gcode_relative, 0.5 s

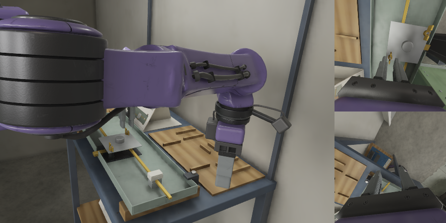R 438 -434 172, 0 0 -100, -71 -71 0, 49. L 396 10 111, 0 0 -100, -100 3 0, 20. Base. Camera 93 -778 483, 47 80 -36, 87 -49 5

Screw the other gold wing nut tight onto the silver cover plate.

T2 G91 G1 X-0.9 Y89.9 Z20.3 A0.0 B-0.1 C0.0 S38.8
